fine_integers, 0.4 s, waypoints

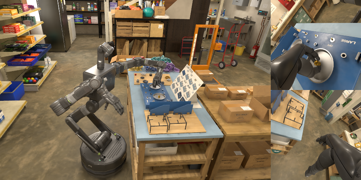R 391 -401 242, 0 0 -100, 99 17 0, 96, tips 15 -12 123, 21 106 124, 4 106 125, -13 107 122, -28 104 102. L 424 362 73, -1 1 -100, 2 100 1, 16, tips 15 -31 124, 24 -62 125, 6 -63 125, -10 -43 56, -22 -42 51. Base. Camera 919 -1264 962, -35 80 -49, 91 42 3
39147,-40120,24238,-20252,-24008,-34,9600,1497,-1203,12306,2111,10565,12424,395,10633,12532,-1254,10668,12163,-2815,10435,10223,42402,36237,7306,-376,-31348,-120,1607,1467,-3114,12397,2402,-6170,12493,582,-6272,12473,-1028,-4336,5593,-2196,-4197,5094,0,0,0

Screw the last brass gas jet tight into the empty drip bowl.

39079,-40124,24264,-20264,-24014,-42,9600,1492,-1200,12307,2113,10562,12425,393,10631,12533,-1256,10666,12164,-2816,10434,10224,42164,36180,7305,12993,-28582,-8,1970,1456,-2888,12432,2409,-6416,12527,582,-6366,12464,-1028,-4336,5893,-2196,-4197,5395,6,-14,-2
